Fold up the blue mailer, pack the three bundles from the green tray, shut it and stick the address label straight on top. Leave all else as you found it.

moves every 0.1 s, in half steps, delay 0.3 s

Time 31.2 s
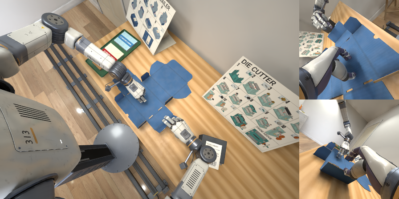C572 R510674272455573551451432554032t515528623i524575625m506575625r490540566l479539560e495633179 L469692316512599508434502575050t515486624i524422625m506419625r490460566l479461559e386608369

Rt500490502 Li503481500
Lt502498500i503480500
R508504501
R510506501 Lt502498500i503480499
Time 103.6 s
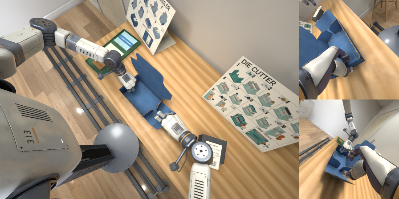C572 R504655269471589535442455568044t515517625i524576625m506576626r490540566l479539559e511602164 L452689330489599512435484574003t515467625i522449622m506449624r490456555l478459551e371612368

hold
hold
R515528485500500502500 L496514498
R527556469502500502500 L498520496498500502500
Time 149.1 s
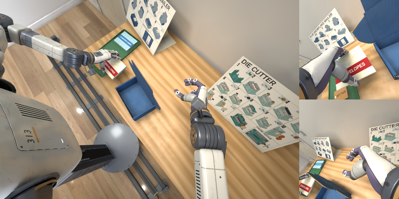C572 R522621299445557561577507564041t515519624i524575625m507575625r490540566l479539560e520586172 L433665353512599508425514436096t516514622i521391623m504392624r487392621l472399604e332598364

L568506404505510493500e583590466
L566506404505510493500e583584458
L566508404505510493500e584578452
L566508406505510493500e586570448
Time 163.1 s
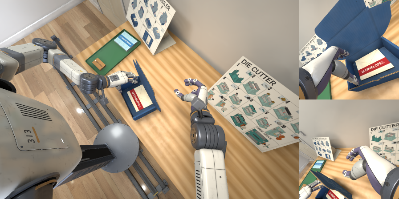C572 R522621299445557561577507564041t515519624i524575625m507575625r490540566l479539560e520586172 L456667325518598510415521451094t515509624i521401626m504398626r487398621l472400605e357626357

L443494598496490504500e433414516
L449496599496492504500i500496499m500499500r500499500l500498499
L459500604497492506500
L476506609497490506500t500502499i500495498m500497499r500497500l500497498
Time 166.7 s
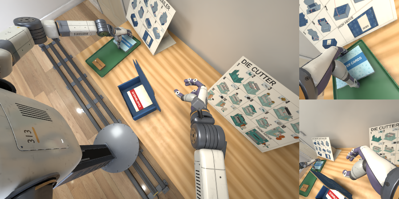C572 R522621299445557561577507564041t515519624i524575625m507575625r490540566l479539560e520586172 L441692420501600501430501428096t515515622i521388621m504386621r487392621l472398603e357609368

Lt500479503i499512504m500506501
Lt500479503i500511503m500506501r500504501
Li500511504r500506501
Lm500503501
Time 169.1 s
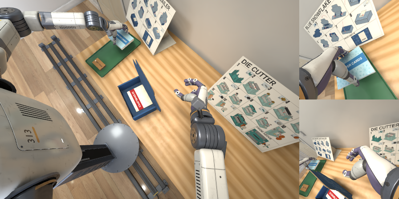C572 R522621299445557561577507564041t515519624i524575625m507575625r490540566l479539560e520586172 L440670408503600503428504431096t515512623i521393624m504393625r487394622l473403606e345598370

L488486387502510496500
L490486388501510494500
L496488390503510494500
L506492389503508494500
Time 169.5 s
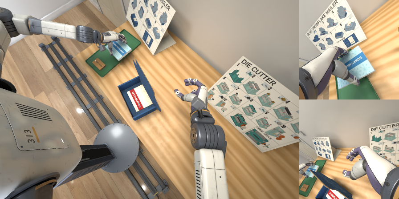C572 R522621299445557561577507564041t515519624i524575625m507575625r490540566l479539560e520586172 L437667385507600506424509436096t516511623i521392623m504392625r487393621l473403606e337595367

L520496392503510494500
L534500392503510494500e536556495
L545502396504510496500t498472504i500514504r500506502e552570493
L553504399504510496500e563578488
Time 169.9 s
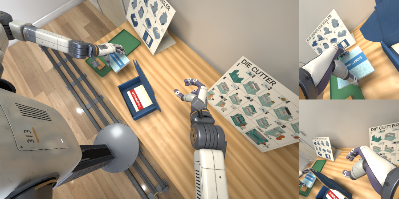C572 R522621299445557561577507564041t515519624i524575625m507575625r490540566l479539560e520586172 L438665363512599508421514441096t516511623i521392623m504392625r487393621l473403606e334596365

L555506403504510496500e566582480
L555506403503508494500e572582473
L555506401503508494500e575582465
L556506405505510493500e577574461
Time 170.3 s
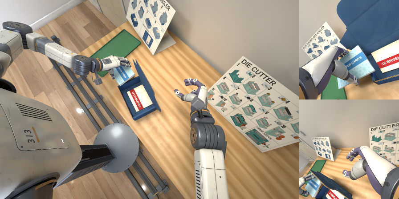C572 R522621299445557561577507564041t515519624i524575625m507575625r490540566l479539560e520586172 L447665343516598509417519447096t516510624i521392623m504391625r487393622l473402606e343610364

L557506402505510493500e578570455
L555506403503510494500e578564449
L547504419502508496500e564550454
L524502456502504498500e536526475
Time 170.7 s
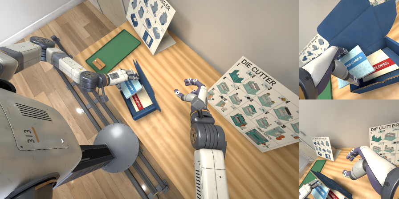C572 R522621299445557561577507564041t515519624i524575625m507575625r490540566l479539560e520586172 L459667323521597512415524453096t516510624i521392623m504391625r487393622l473402606e358626357

hold
hold
Lt498472504m501505500r500508502
hold
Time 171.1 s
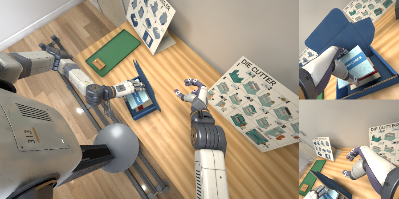C572 R523621299445557561577507564041t515519624i524575625m507575625r490540566l479539560e520586172 L467668310524596513414527457096t516510624i521392623m504391625r487393622l473402606e370636349

hold
L504526502
L506550501498500502500
L504564502498500504500
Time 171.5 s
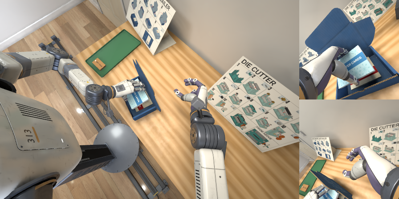C572 R522621299445557561577507564041t515519624i524575625m507575625r490540566l479539560e520586172 L466667310524596512414527457096t515510624i521392623m504391624r487393622l472402605e370636349

L502556502498500504500
L500548500498500504500e497504494
L500538500496500504500e502500498
L500530500496500504500e504500500
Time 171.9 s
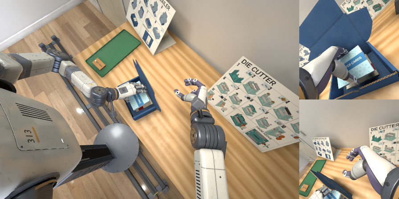C572 R522621299445557561577507564041t515519624i524575625m507575625r490540566l479539560e520586172 L467677311523597512414525457096t515510624i521392623m504391624r487393622l472401605e369637347

L500524502497500506500t499479504i500511504m500504501r500506502
L500514502t500493502i500503501m500501500r500502501l500499500
Lt500501499i500499499m500499499r500499499
Lt500503499i500497498m500497498r500497498l500498499
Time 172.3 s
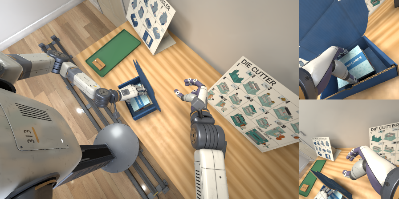C572 R522621299445557561577507564041t515519624i524575625m507575625r490540566l479539560e520586172 L467685310519598509413521456096t515511624i521392623m504391624r487393622l472401605e370638346

Lt500505498i500494497m500494497r500495497l500496498
Lt500508496i500496497m500493496r500495497l501493496
Li500498499m500494497
Lt500507497i500501500m500494497l500495497
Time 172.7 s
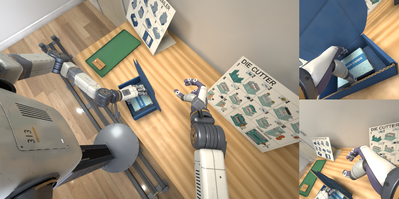C572 R522621299445557561577507564041t515519624i524575625m507575625r490540566l479539560e520586172 L467686311518598509412520456096t515512623i521390622m504391623r487391621l472400605e370638346

Lt500508496m500493497l499496497
Lt500509494m500493497l499496497
Lm500493497
Lt500510494l499496497
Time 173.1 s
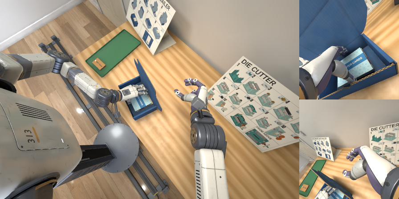C572 R522621299445557561577507564041t515519624i524575625m507575625r490540566l479539560e520586172 L467686311518598509412520456096t515515622i521387620m504388621r487387618l473393601e370638346

Lt500503499i500501501m500496499l499497498
Lt500495502i500505502m499500500
Lt501486505i500510503m500503501
Lt501483504i500511503m500504501
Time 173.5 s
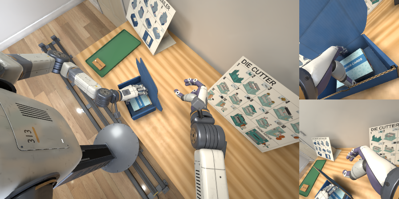C572 R522621299445557561577507564041t515519624i524575625m507575625r490540566l479539560e520586172 L467686311518598509412520456096t515518618i521388621m504387620r487387618l473392600e370638346

Lt501486503m500504501
Lt500512496i500491497m500498501
Lt500517496l500499499
Lm500496500
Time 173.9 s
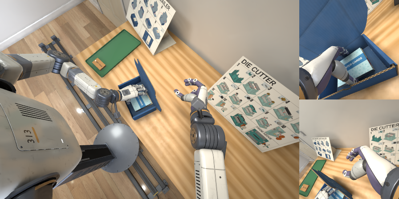C572 R522621299445557561577507564041t515519624i524575625m507575625r490540566l479539560e520586172 L467686311518598509412520456095t515504623i521398624m504390621r487387618l472391599e370638346

Ll500498499
Lt500507497m500496499l500498499
Lt500507497
Lt500508497m499495499
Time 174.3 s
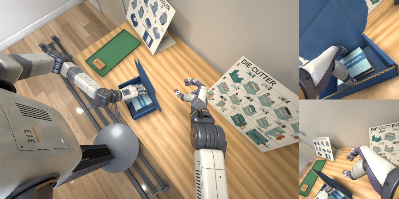C572 R522621299445557561577507564041t515519624i524575625m507575625r490540566l479539560e520586172 L467686311518598509412521456096t515514621i521388621m504390623r487387618l472392600e370638346

Lt500508497
Lt500508496m499494498l499499499
Lt501498502i500510505m500503503r500510503l500508505
Lt501493504m500504503
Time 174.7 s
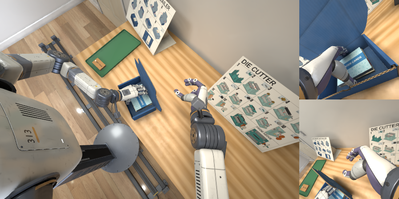C572 R522621299445557561577507564041t515519624i524575625m507575625r490540566l479539560e520586172 L467686311518598509412521456096t515516621i521388621m504389623r487387618l472391599e370638346

Lt500495503i500506503m500505502
Lt500493502i500504501m500507500
Lt500496501m500502500
Lt500488503i500506502m500503501
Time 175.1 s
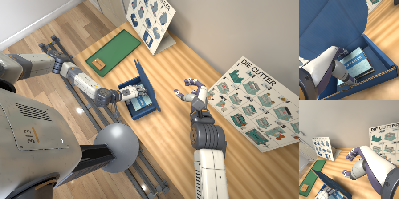C572 R522621299445557561577507564041t515519624i524575625m507575625r490540566l479539560e520586172 L467686311518598509412520456096t515514622i521396625m504392625r487396621l473399604e370638346

Lt500498500i500497499m500502500
hold
L500492500t500504499
L500476498
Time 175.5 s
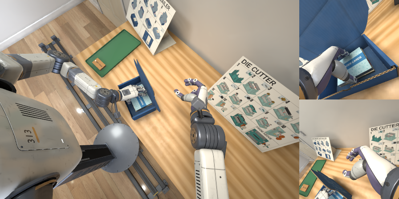C572 R522621299445557561577507564041t515519624i524575625m507575625r490540566l479539560e520586172 L467686311518598509412520456091t515506625i521403627m504396625r487397621l473400605e370638346

L498456498t500496501i500501500m500501500r500504501l499500500
L494438499498500502500t500489502i500505501m500503501
L487430507498500504500t500494500i500506500m500506500r500506500l500503501e504480524
L476434520499500506500e495470533
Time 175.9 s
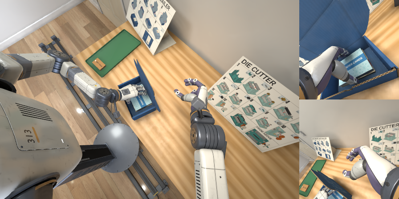C572 R522621299445557561577507564041t515519624i524575625m507575625r490540566l479539560e520586172 L467683310518598509412520456095t515508624i521398625m504398625r487397621l473400605e370638347

L464450541497498506500t500499499i500503499m500505500r500504500l500502501
L448470567496494504500t500499500i501500500m500501500r500503500
L435484584496490504500t500491501i500504501m500503501r500505500l499500500
L430492589496488504500t500497500i500502500m500501500e413430542
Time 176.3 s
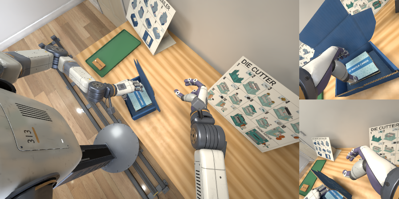C572 R523621299445557561577507564041t515519624i524575625m507575625r490540566l479539560e520586172 L463670313515598508412517456082t515501624i521404625m504404625r487403621l473406607e370634351

L430490591497488506500t500491500i500506500m500503500r500504500l500503501
L432492593497488506500t500500499i500503500m500504500r500503500
L432492591496488504500t500498500i500504500m500505500r500504500l500504501
L430496589496488504500i500503500m500505500l500503501
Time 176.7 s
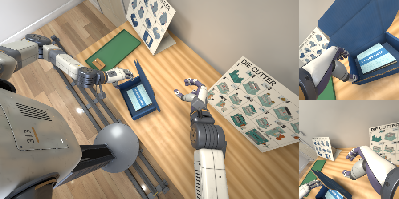C572 R522621299445557561577507564041t515519624i524575625m507575625r490540566l479539560e520586172 L449666331511599506415513449073t515495625i521408626m504406625r487408621l472407608e351619361

L425504585497488506500t500495500i500501500m500501500
L419514582497488506500t500488500i500504500m500501500
L414522574496488504500t500497500i500501500m500501500
L414528568496488504500t500504500
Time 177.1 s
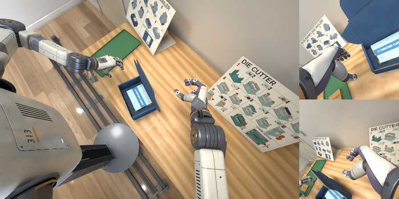C572 R522621299445557561577507564041t515519624i524575625m507575625r490540566l479539560e520586172 L436665347508600504419509442066t515493625i521412626m504412625r487412621l472410609e338606363

L413532564496488504500
L412534566497488506500
L414532566497490506500
L414532566497488506500
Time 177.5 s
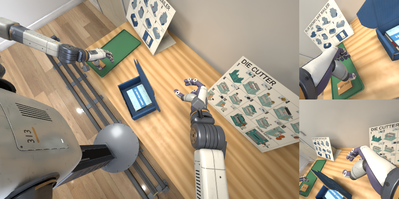C572 R522621299445557561577507564041t515519624i524575625m507575625r490540566l479539560e520586172 L417671363504600502424504435063t515491625i521413626m504412625r487412621l472411609e324585362

L428526553498490504500
L459516530
hold
hold
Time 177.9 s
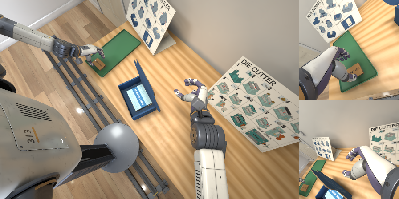C572 R522621299445557561577507564041t515519624i524575625m507575625r490540566l479539560e520586172 L400677376500600500429500429065t515493625i521413626m504412625r487412621l472411609e320574360

hold
hold
L500530500i500499500r500501500
L500560500t500495500i500502500m500501500
